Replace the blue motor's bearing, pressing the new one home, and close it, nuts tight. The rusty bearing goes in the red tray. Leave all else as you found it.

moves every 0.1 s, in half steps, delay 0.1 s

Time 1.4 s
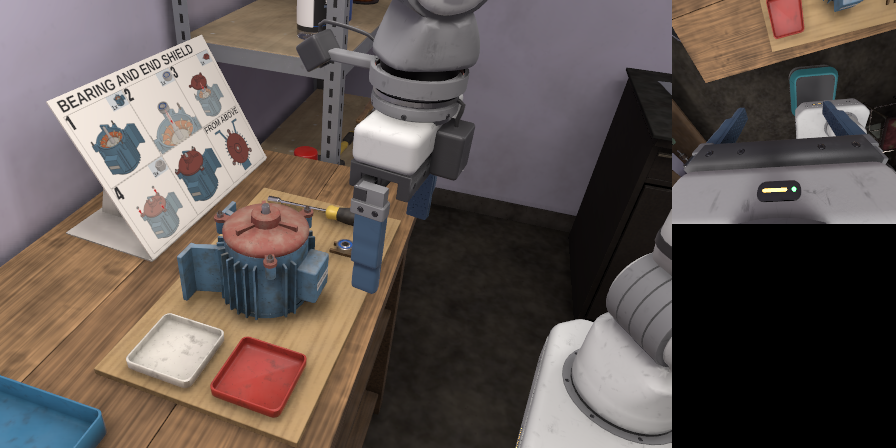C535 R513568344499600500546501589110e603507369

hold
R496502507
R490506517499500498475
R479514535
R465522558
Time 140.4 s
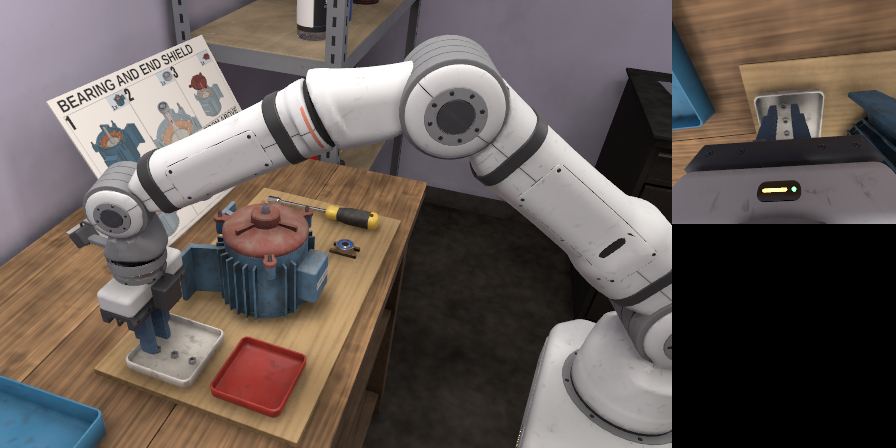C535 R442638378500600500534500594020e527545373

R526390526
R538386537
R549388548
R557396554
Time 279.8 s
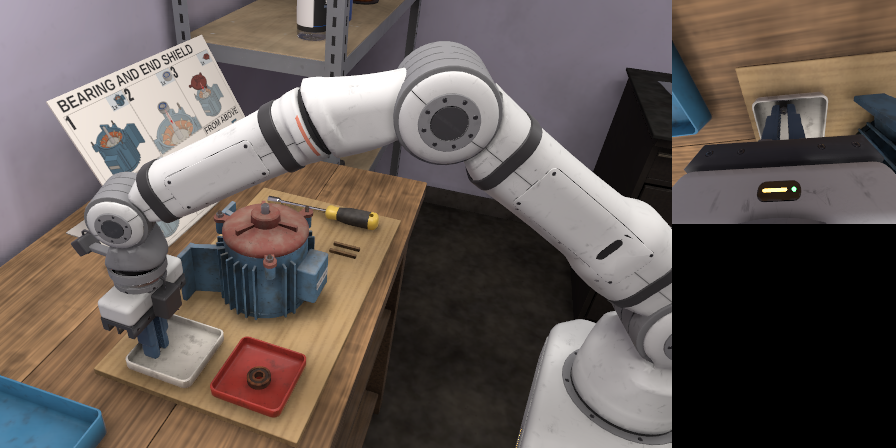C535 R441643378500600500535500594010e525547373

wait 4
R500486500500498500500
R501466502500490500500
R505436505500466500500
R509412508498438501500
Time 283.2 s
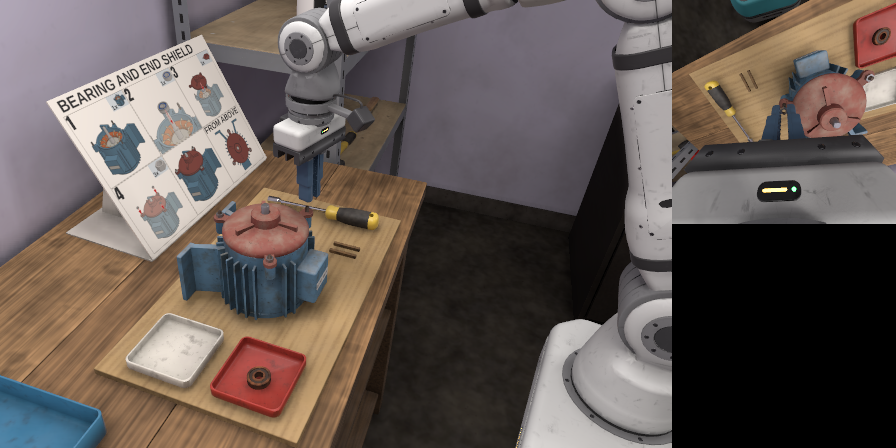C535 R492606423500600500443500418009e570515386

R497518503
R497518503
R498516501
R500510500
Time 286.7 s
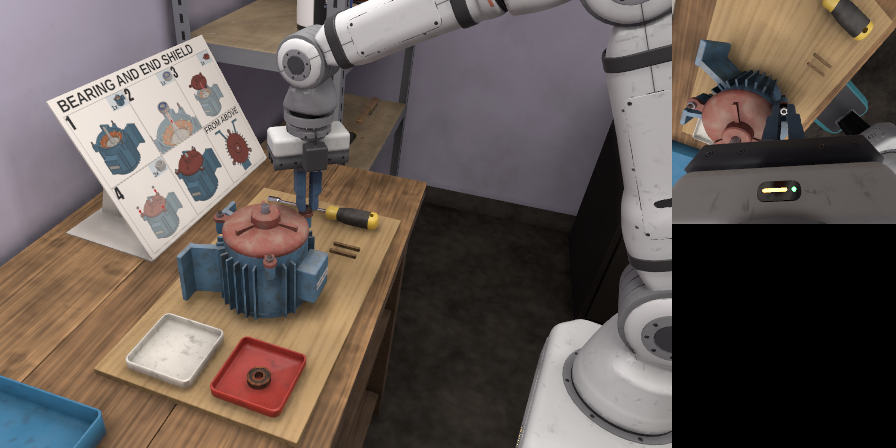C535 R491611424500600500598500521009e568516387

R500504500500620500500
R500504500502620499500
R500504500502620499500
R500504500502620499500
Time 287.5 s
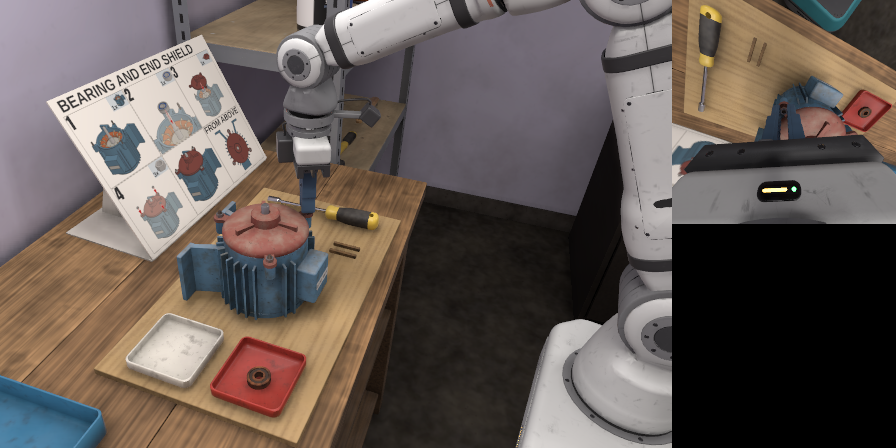C535 R491611424500600500507500400009e568516387

R500504500500554500510
R500504500500526500505
hold
hold
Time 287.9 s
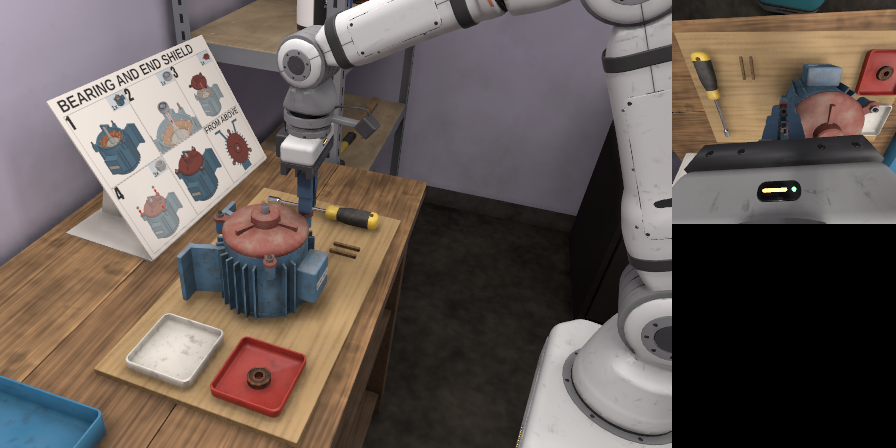C535 R491612424500600500473500404013e568516387

R500500500500496500500
R500498500500472500500
R500498500500440500500
R500500500498410501500
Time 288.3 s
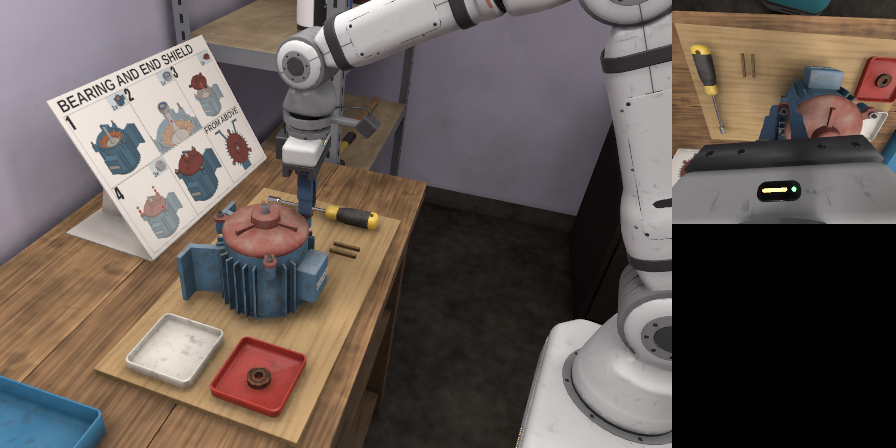C535 R491612424500600500486500401014e567516387

R502500499498390501500
R500500500498380501500
R500498500500378500500
R500498500500378500500
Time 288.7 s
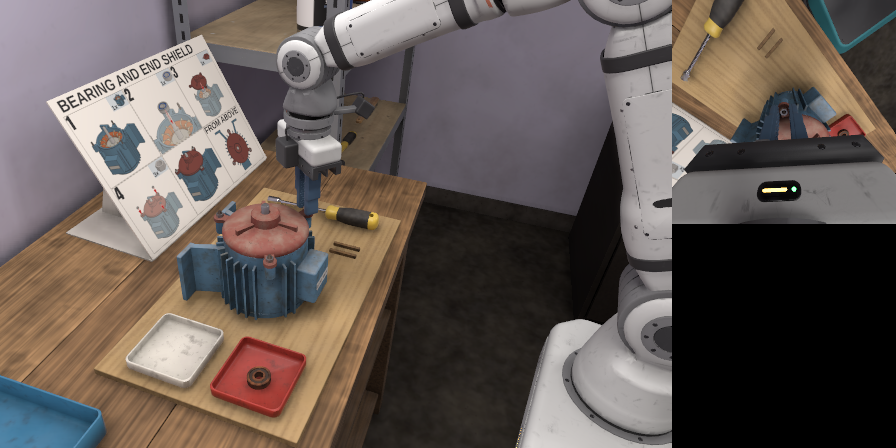C535 R491612424500600500561500421014e567516387

R500500500498378501500
R500500500498378501500
R500500500498378501500
R502498499500378500500
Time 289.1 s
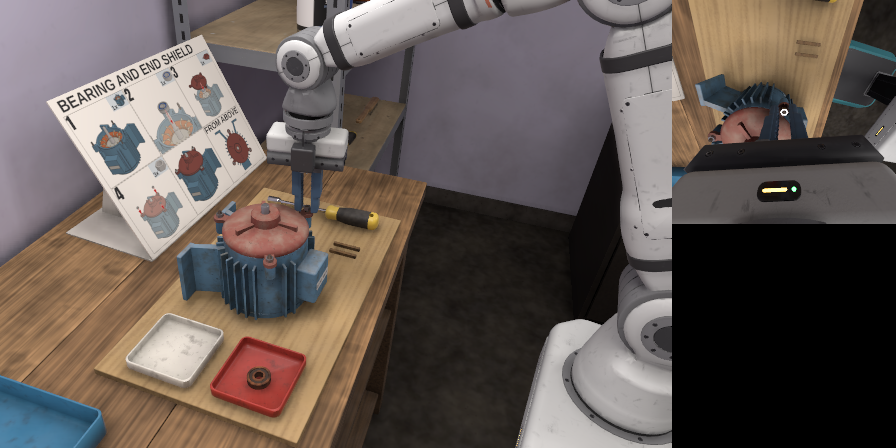C535 R491612424500600500600500496014e567516387

R500498500500378500500
R500500500498378501500
R500500500498378501500
R500500500498378501500
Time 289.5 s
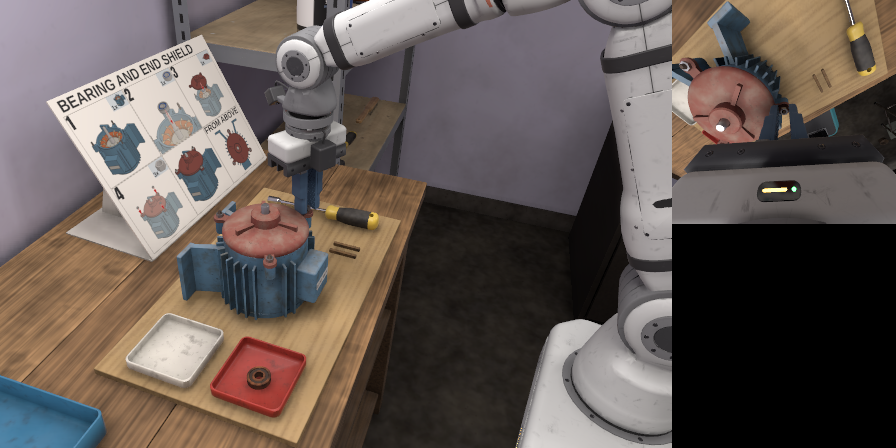C535 R491612424500600500567500575014e567516387

R500498500500378500500
R500500500500378500500
R500500500498378501500
R502500499498378501500
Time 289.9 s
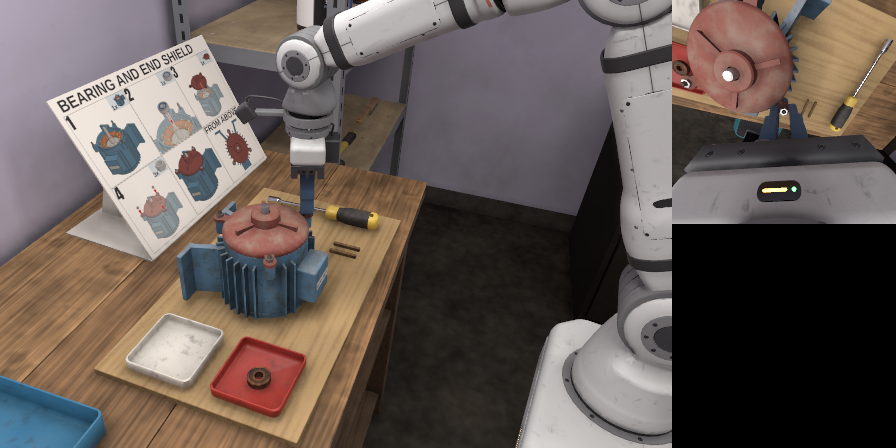C535 R491612424500600500485500599014e567516387

R500498500498378501500
R500498500501378502500
R500500500501378502500
R502500499500378500500
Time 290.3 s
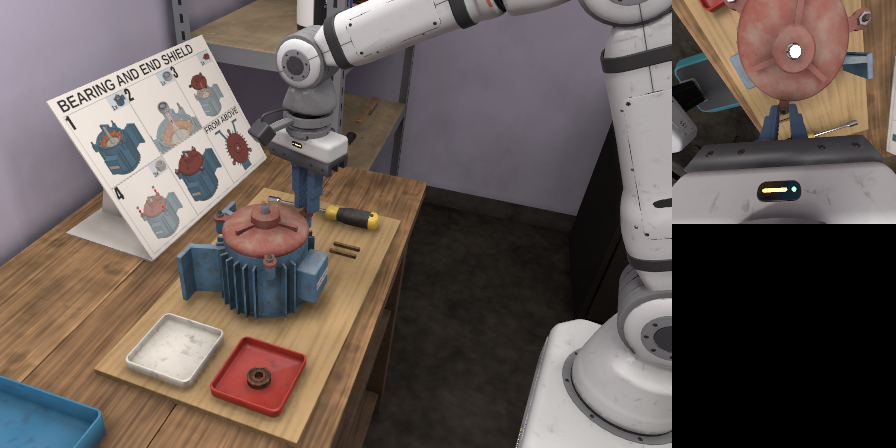C535 R491612424500600500414500551014e567516387

R500500500498384501500
R500500500498414501500
R500500500500448500486
R500498500500476500500
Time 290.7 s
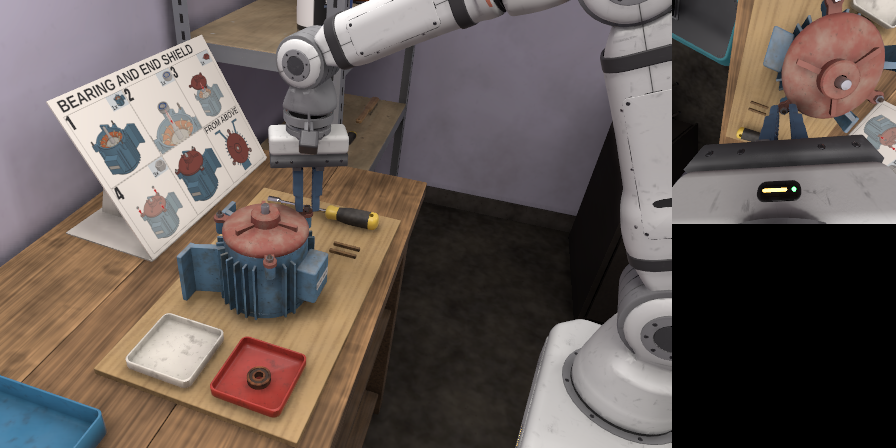C535 R491612424500600500402500483014e567516387

R500498500500490500500
hold
hold
hold
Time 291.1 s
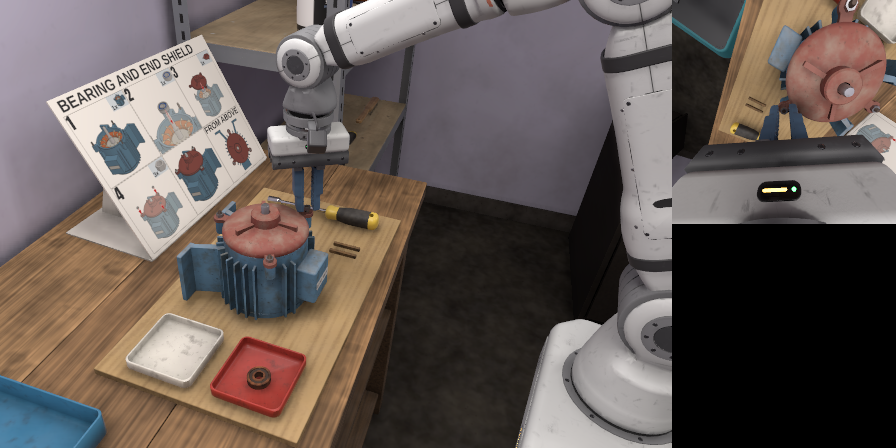C535 R491611424500600500403500475014e568516387

hold
hold
hold
R500500500500530500500
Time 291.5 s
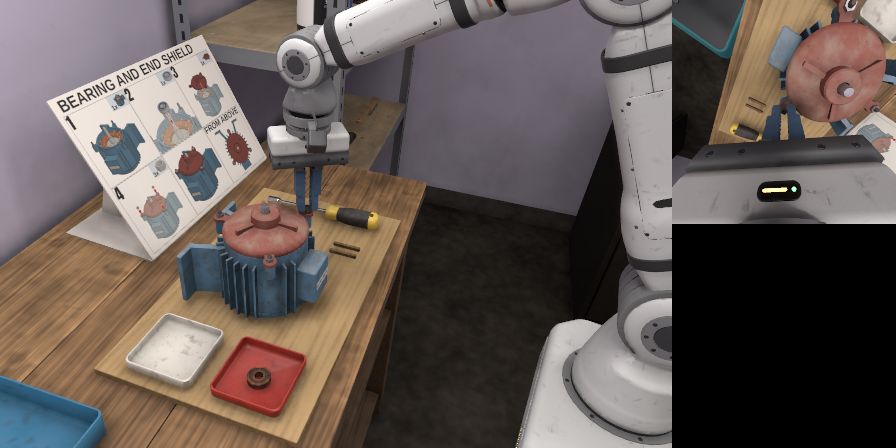C535 R491611424500600500403500475009e568516387

R500500500500562500500
R500500500502592499500
R500500500502610499500
R500500500502620499500
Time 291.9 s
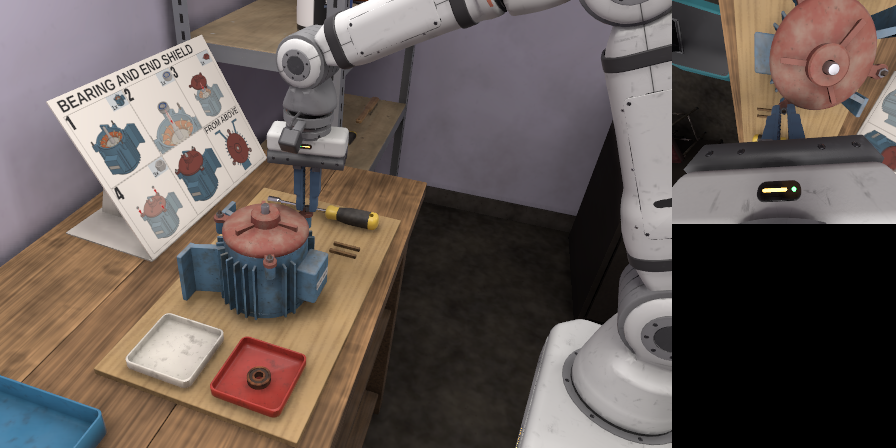C535 R491611424500600500403500524009e568516387

R500502500500622500500
R500500500500622500500
R500500500500622500500
R500500500499622498500
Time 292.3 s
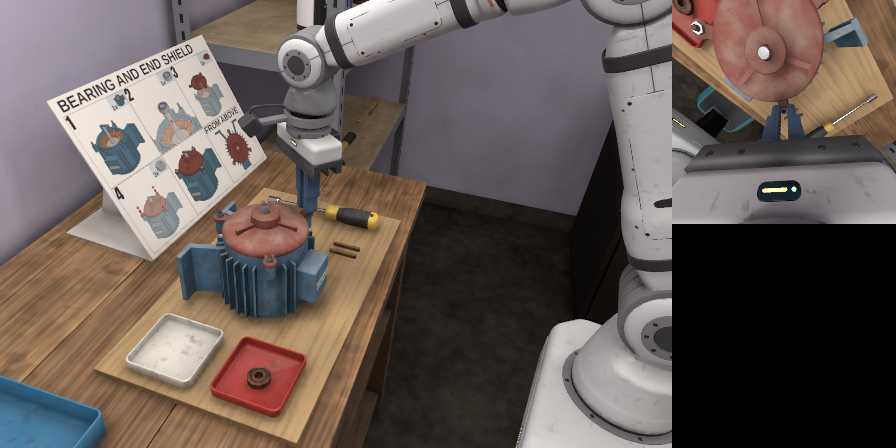C535 R491612424500600500457500590009e568516387

R500500500499622498500
R500500500502622499500
R500500500502622499500
R500500500500622500500
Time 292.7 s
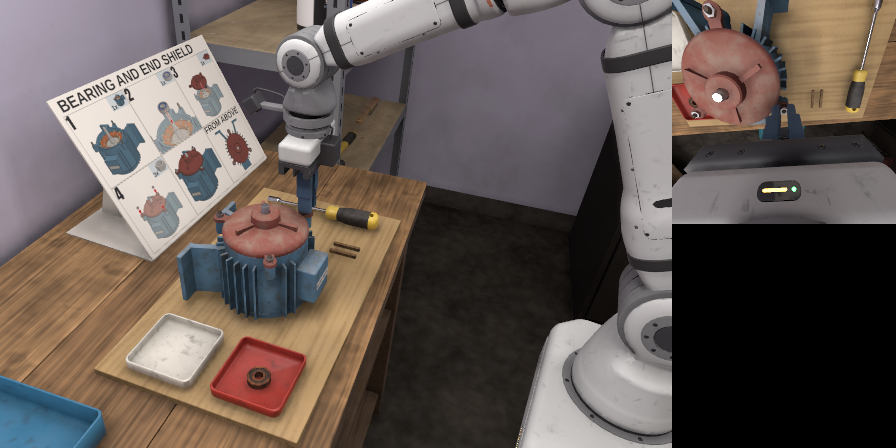C535 R491612424500600500542500591009e567516387

R500500500500622500500
R500500500502622499500
R500500500502622499500
R500500500500622500500
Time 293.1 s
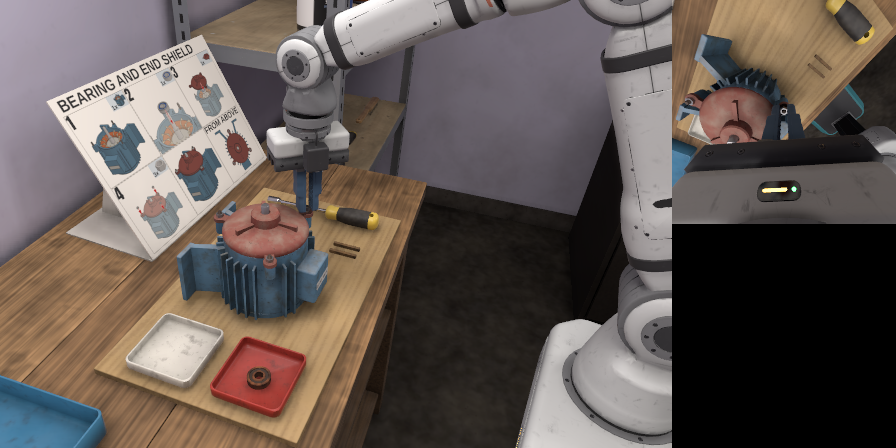C535 R491612424500600500597500526009e567516387

R500500500500622500500
R500500500502622499500
R500500500502622499500
R500500500502622499500
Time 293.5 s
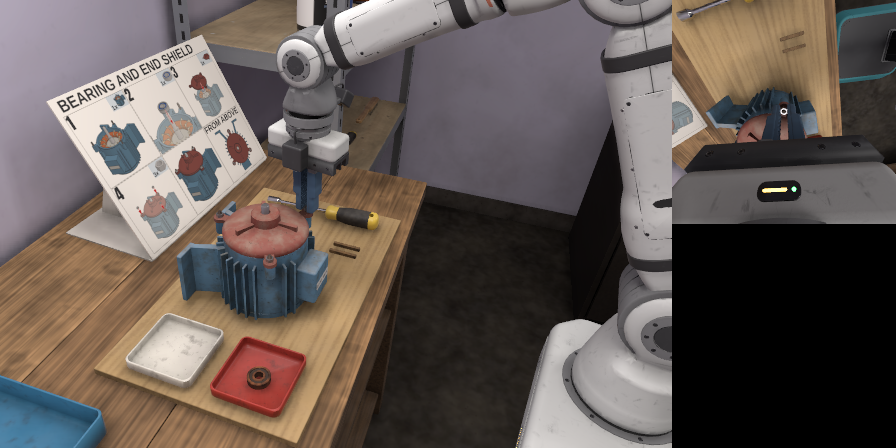C535 R491612424500600500581500442009e567516387

R500500500500622500500
R500500500500622500500
R500500500502616499500
R500500500502586499500
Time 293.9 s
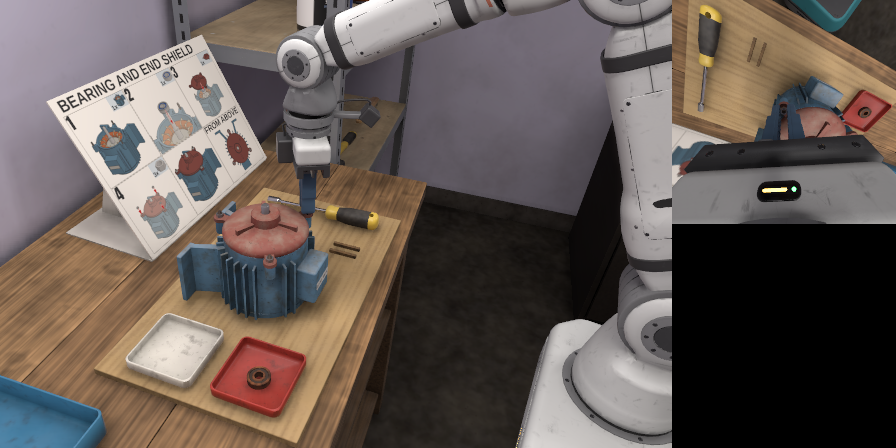C535 R491612424500600500507500400009e567516387

R500500500500554500510
R500500500500526500505
hold
hold
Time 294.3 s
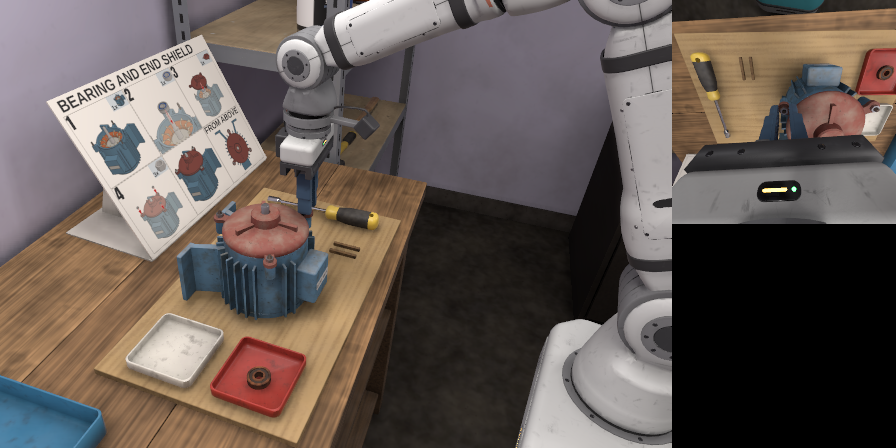C535 R491612424500600500473500404014e567516387

R500500500500494500500
R500500500500470500500
R500500500500440500500
R502500499500410500500
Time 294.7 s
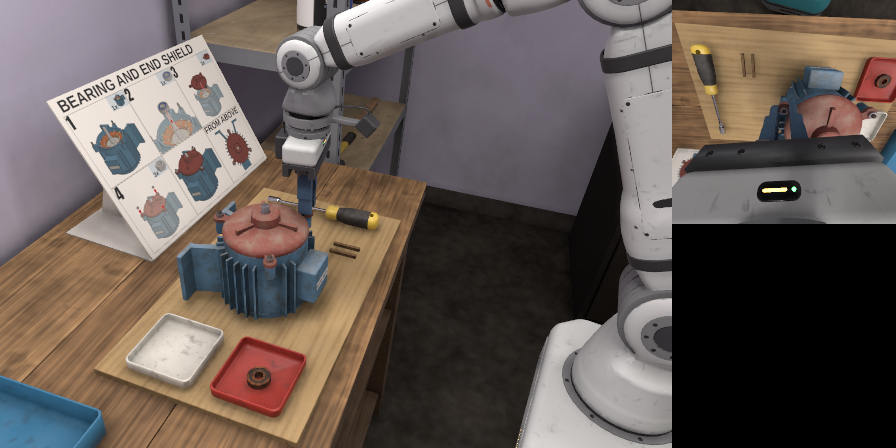C535 R491612424500600500487500401014e567516387

R502500499498390501500
R500500500498382501500
R500500500498378501500
R500500500498378501500
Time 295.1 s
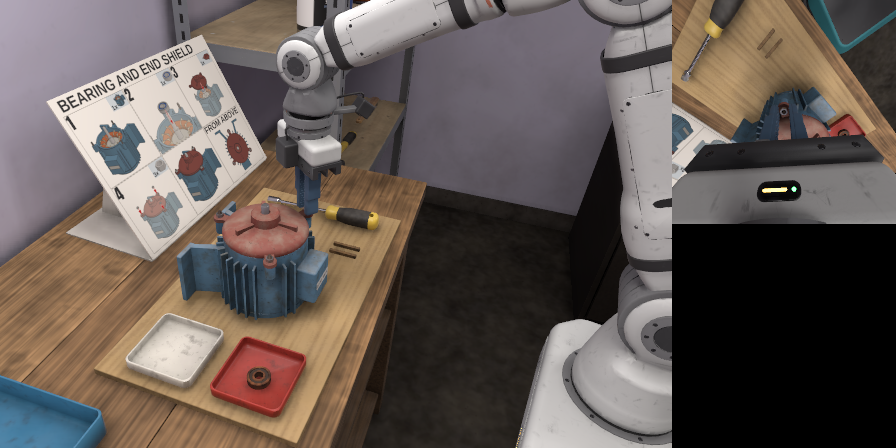C535 R491612424500600500560500420014e567516387

R500498500498378501500
R500498500500378500500
R500500500500378500500
R500500500498378501500
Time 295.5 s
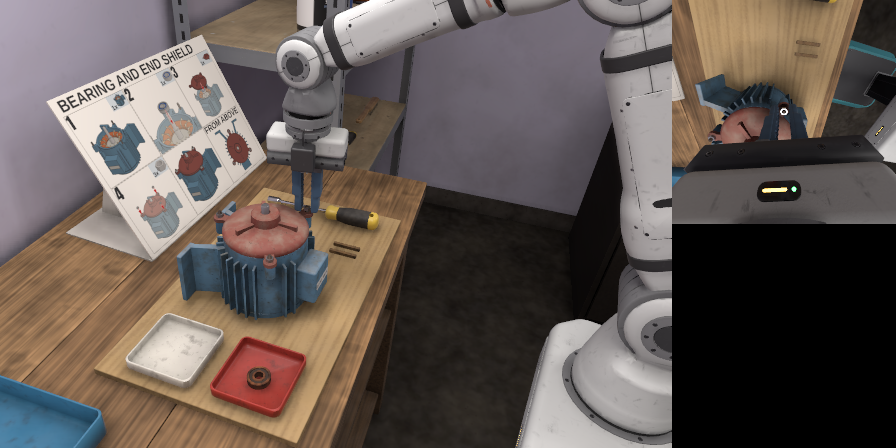C535 R491612424500600500600500496014e567516387

R500500500498378501500
R500500500498378501500
R502500499498378501500
R500500500498378501500
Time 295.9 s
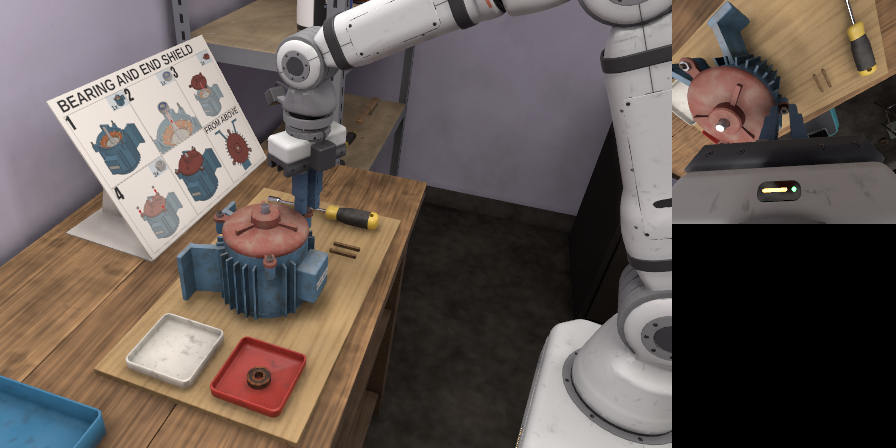C535 R491612424500600500567500575014e567516387

R500498500500378500500
R500498500501378502500
R500500500498378501500
R500500500498378501500
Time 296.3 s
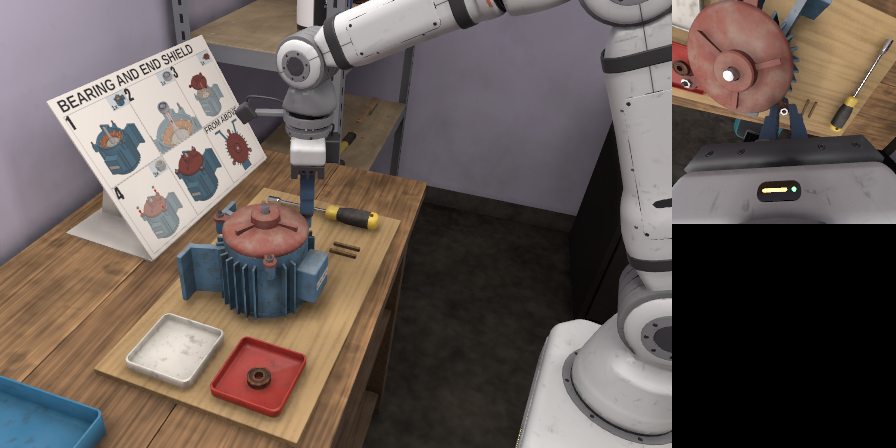C535 R491612424500600500485500599014e568516387

R500500500500378500500
R502498499501378502500
R502500499498378501500
R500500500498378501500
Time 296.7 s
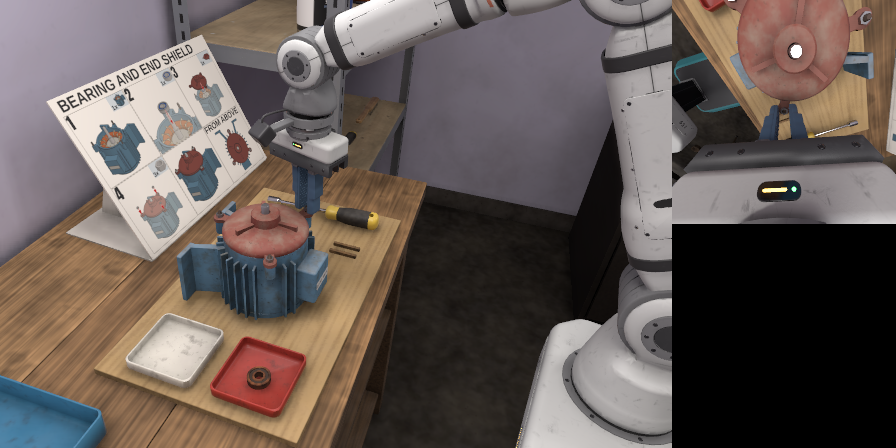C535 R491612424500600500414500551014e568516387

R498500501500384500500
R500498500501414502500
R500500500500448500486
R500500500500476500500
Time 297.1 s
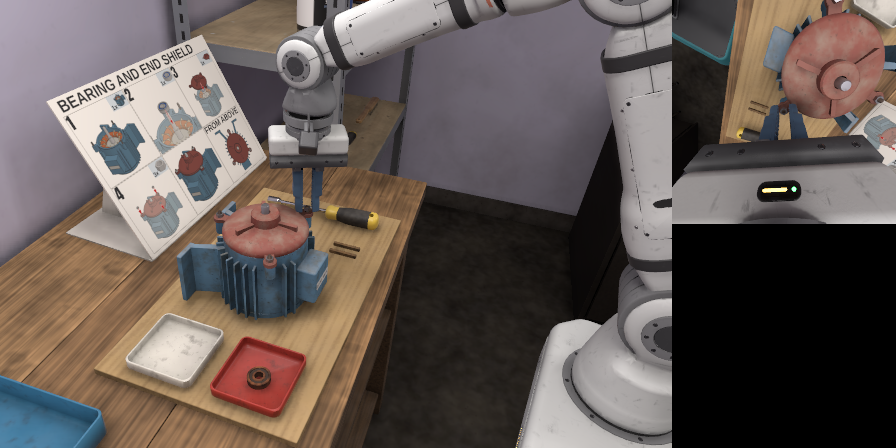C535 R491612424500600500402500483014e567516387

R500500500500490500500
hold
hold
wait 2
R500500500500530500500
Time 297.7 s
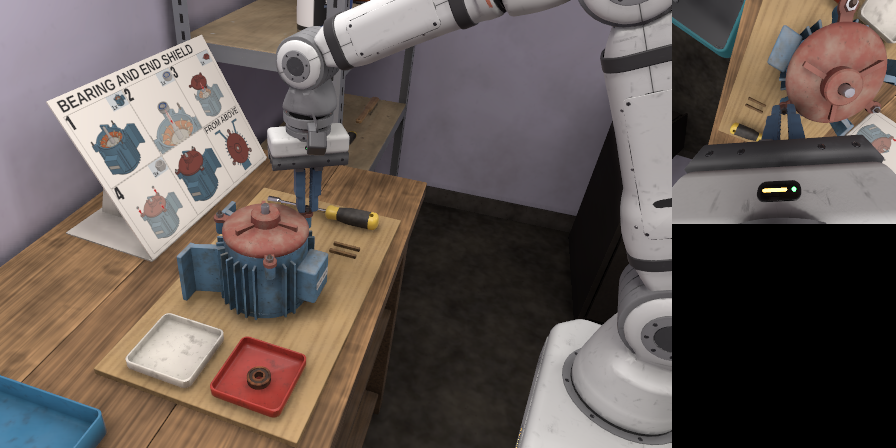C535 R491612424500600500403500475009e567516387

R500500500500562500500
R500500500500592500500
R500500500502610499500
R500500500502620499500
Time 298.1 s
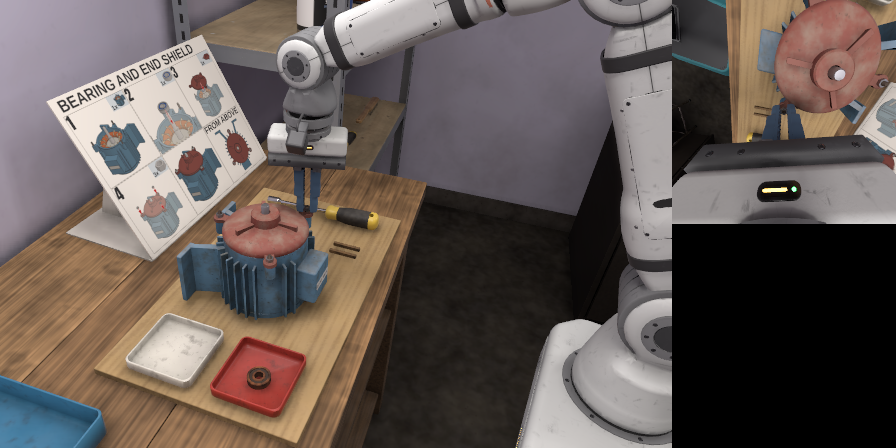C535 R491612424500600500401500514009e567516387

R500500500502622499500
R500500500500622500500
R500500500500622500500
R500500500500622500500
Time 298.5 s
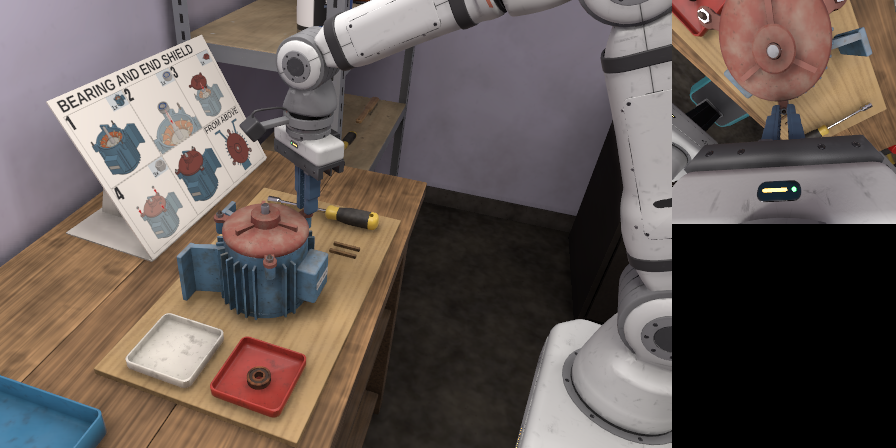C535 R491612424500600500447500585009e567516387

R500500500499622498500
R500500500499622498500
R500500500502622499500
R500500500502622499500
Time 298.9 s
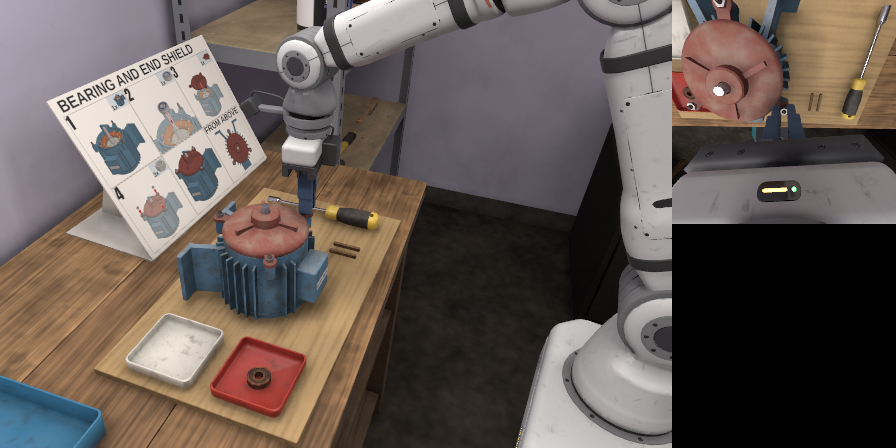C535 R491612424500600500532500595009e567516387

R500500500502622499500
R500500500500622500500
R500500500500622500500
R500500500502622499500
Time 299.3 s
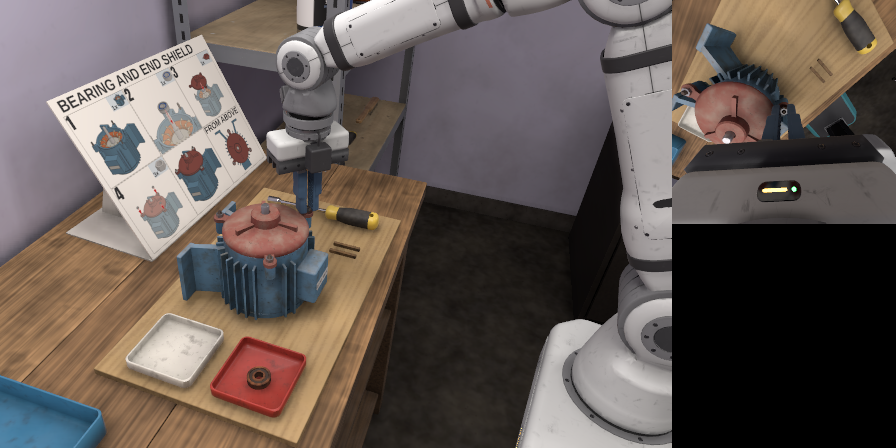C535 R491612424500600500593500536009e567516387

R500500500502622499500
R500500500502622499500
R500500500500622500500
R500500500500622500500
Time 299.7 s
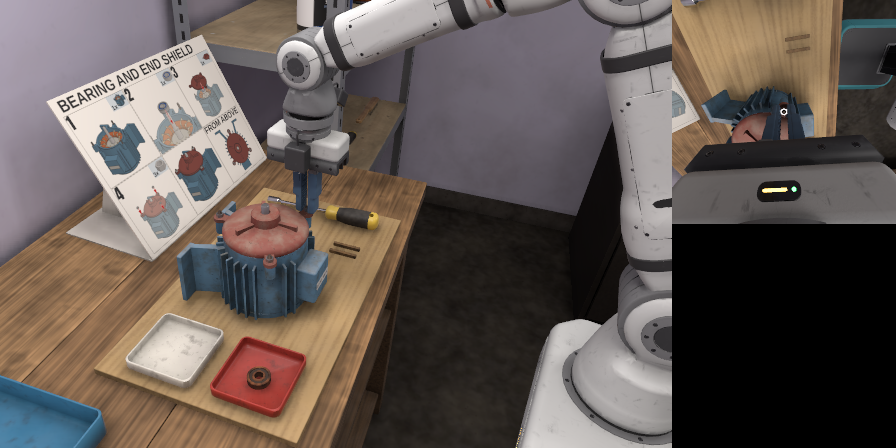C535 R491612424500600500587500451009e567516387

R500500500500622500500
R500500500502622499500
R500500500502616499500
R500500500502586499500
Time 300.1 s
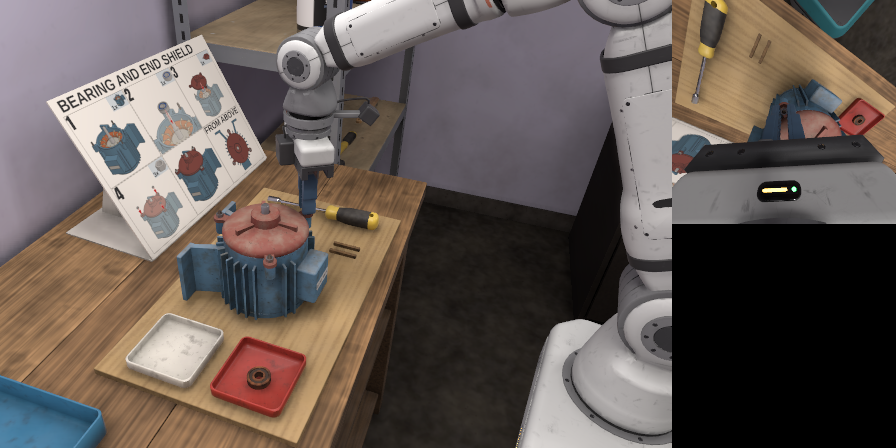C535 R491612424500600500518500402009e567516387

R500500500500554500510
R500500500500526500505
hold
hold
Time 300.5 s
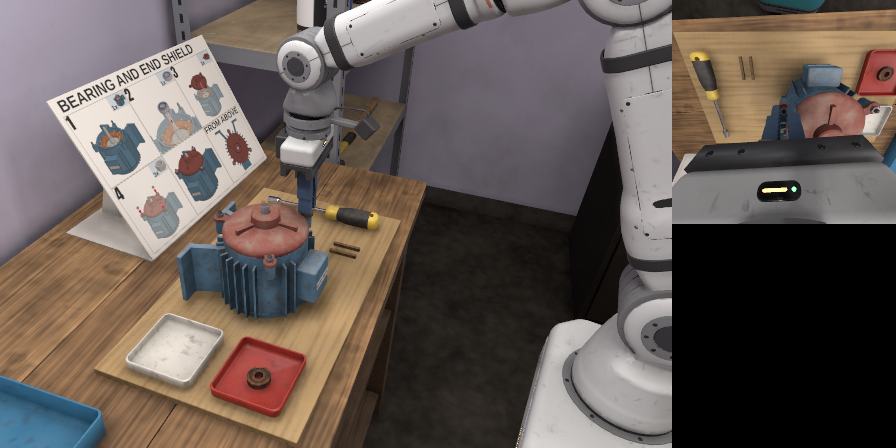C535 R491612424500600500473500404013e567516387

R500498500500494500500
R500498500500470500500
R500500500500440500500
R502500499500410500500
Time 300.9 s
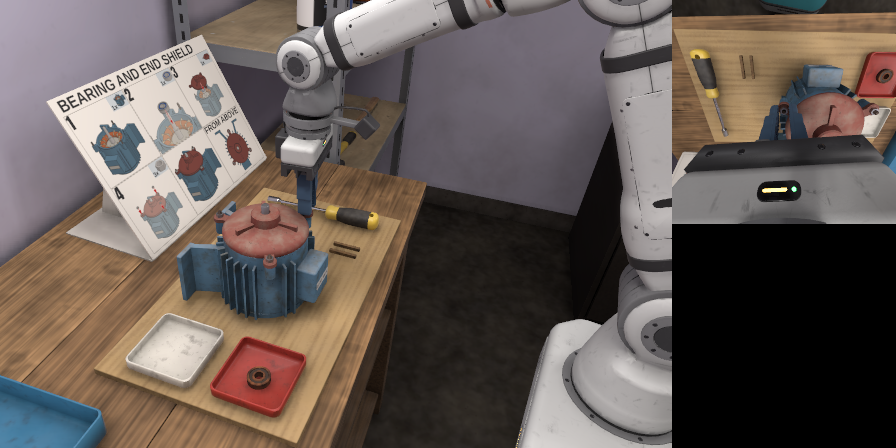C535 R491612424500600500481500402014e567516387

R502500499498390501500
R500498500498380501500
R500500500498378501500
R500500500500378500500
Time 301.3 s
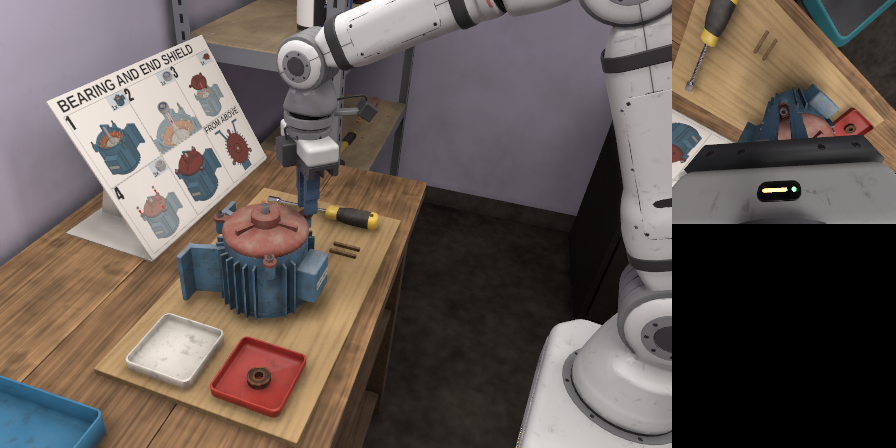C535 R491612424500600500552500414014e567516387

R500500500500378500500
R500500500498378501500
R500500500498378501500
R500500500498378501500
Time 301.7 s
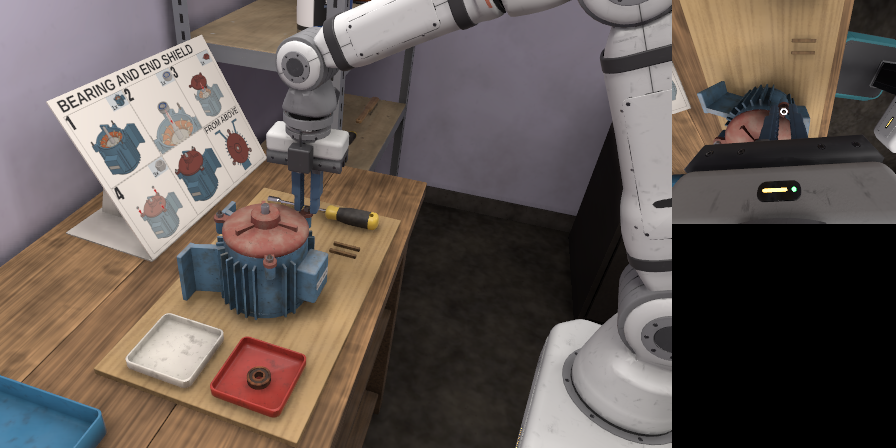C535 R491612424500600500599500485014e567516387

R500498500500378500500
R500500500500378500500
R500500500498378501500
R500500500498378501500
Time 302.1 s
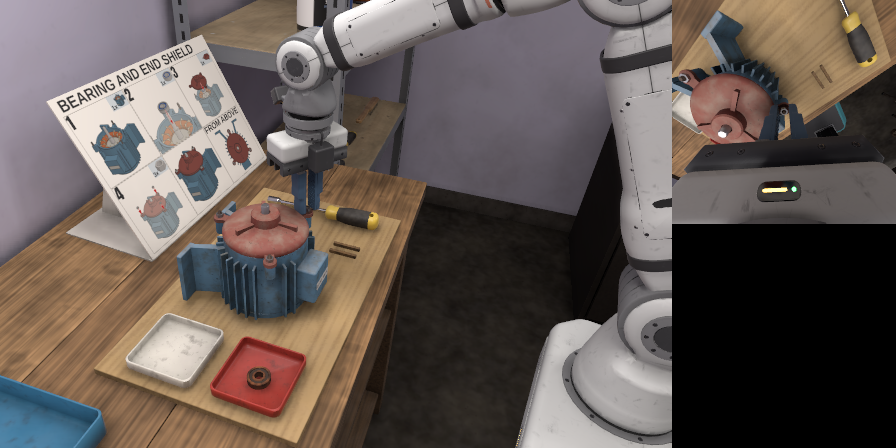C535 R491612424500600500574500567014e567516387

R500498500498378501500
R502498499500378500500
R502500499500378500500
R500500500498378501500
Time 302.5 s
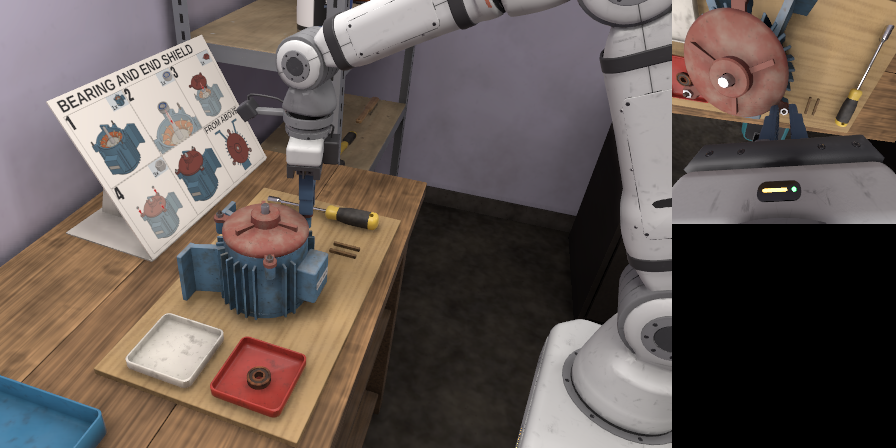C535 R491612424500600500496500600014e567516387

R500500500498378501500
R500500500498378501500
R500500500501378502500
R500500500501378502500
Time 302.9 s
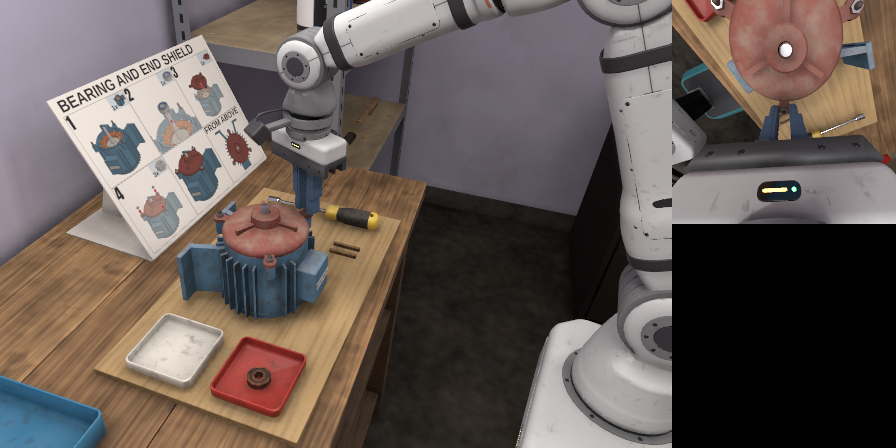C535 R491612424500600500420500560014e567516387

R500498500500384500500
R500498500498414501500
R500500500498448501486
R502500499500476500500
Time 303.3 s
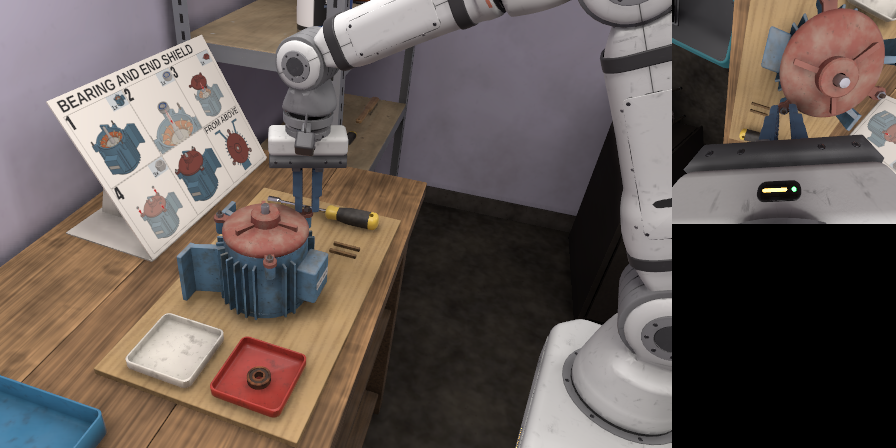C535 R491612424500600500401500486014e567516387

hold
R500500500500498500500
hold
hold
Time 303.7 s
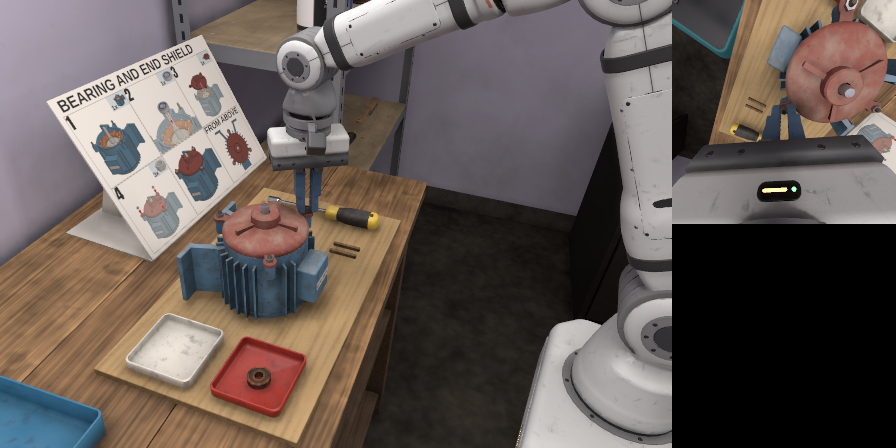C535 R491612424500600500403500475009e567516387

hold
hold
R500500500500530500500
R500500500500562500500
R500500500502592499500
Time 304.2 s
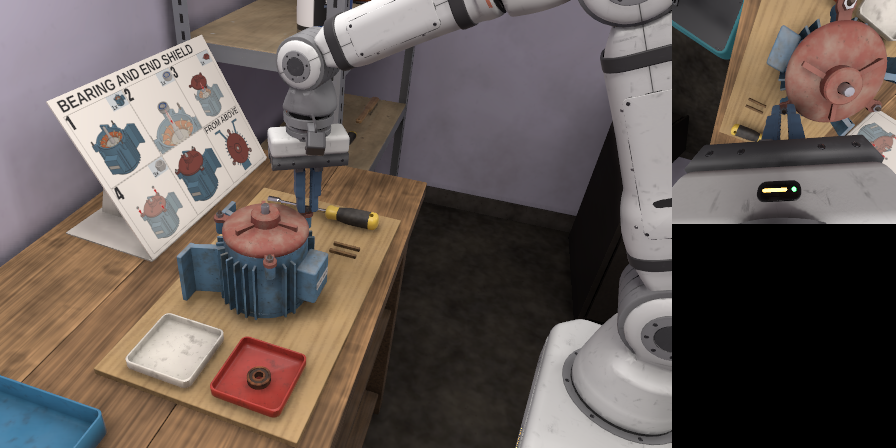C535 R491612424500600500402500483009e567516387

R500500500501610498500
R500500500501618498500
R500500500500622500500
R500500500502622499500
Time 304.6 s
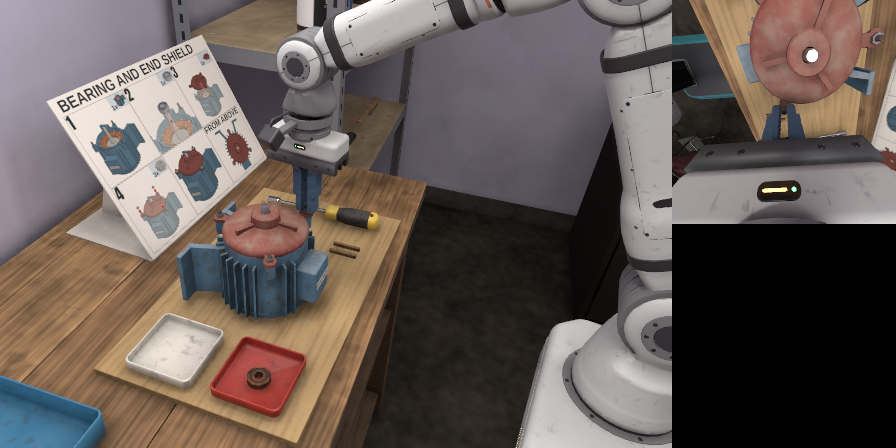C535 R491612424500600500416500554009e567516387

R500500500502622499500
R500500500500622500500
R500500500500622500500
R500500500500622500500
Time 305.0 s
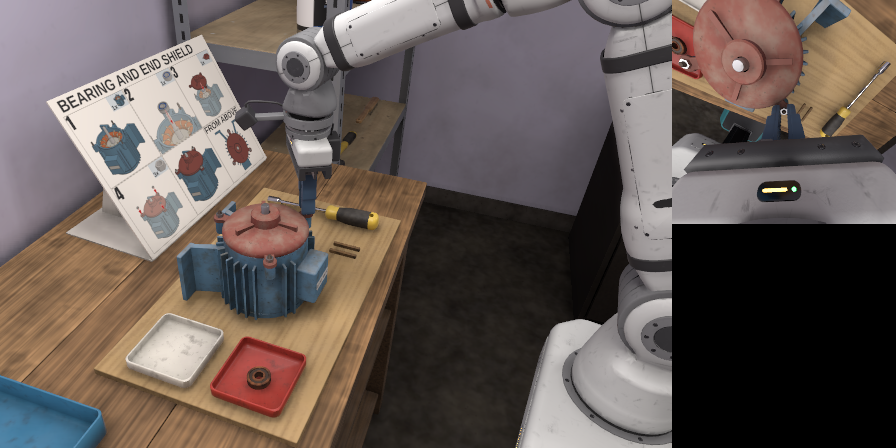C535 R491612424500600500488500599009e567516387

R500500500502622499500
R500500500500622500500
R500500500500622500500
R500500500500622500500
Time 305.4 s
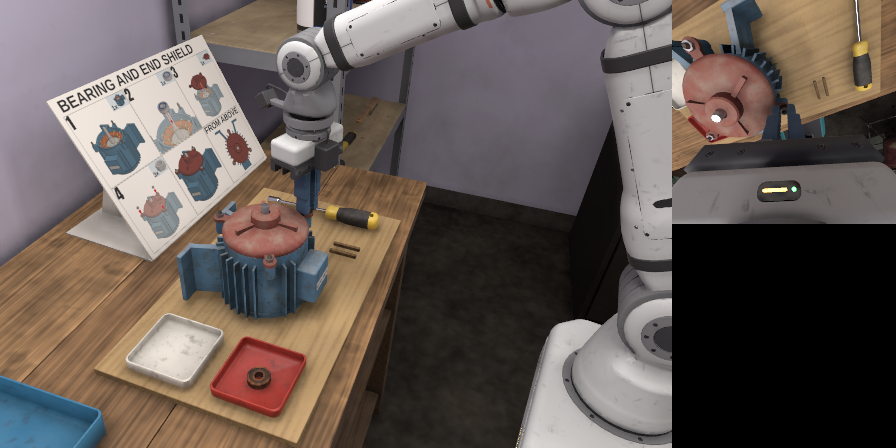C535 R491612424500600500569500573009e567516387

R500500500502622499500
R500500500502622499500
R500500500500622500500
R500500500500622500500
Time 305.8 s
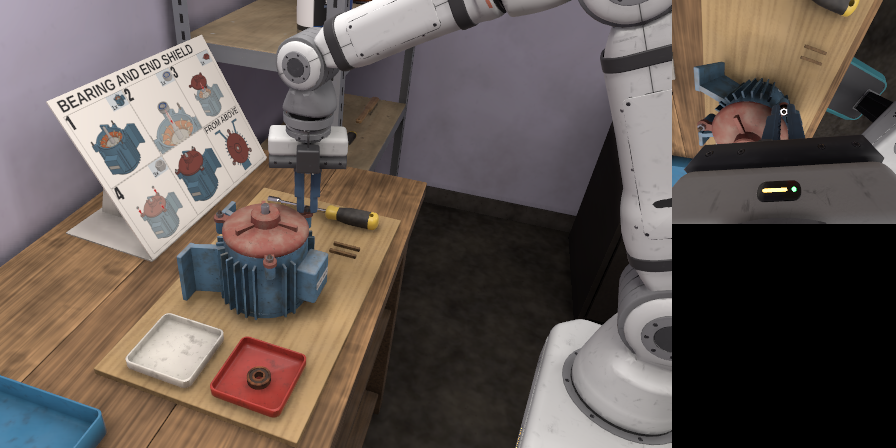C535 R491612424500600500600500493009e567516387

R500500500500622500500
R500500500502622499500
R500500500502622499500
R500500500502622499500
